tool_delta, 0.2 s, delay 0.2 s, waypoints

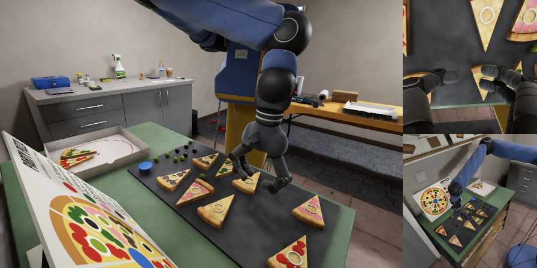R 154 327 418, -2 100 2, -65 -3 76, 36, tips 0 -30 158, 15 29 160, -15 28 160. Base. Camera 394, 1 41 91, 100 -2 0

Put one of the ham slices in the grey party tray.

R447406499502501490501t500499500i500500500m500501500 B500500500
